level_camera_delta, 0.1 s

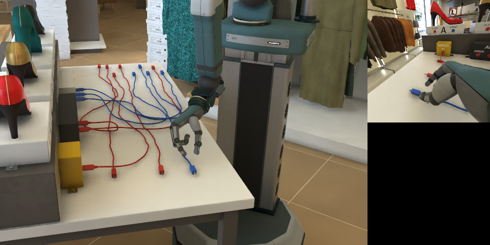R 27 584 1115, 21 71 -67, -96 0 -30, 10, tips 16 29 124, 16 64 126, 6 43 74. Base. Camera 628, 1 41 91, 100 -2 0

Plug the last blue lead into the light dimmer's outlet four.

R501502498501500500501t500500500i500500500m500500500 B500500500
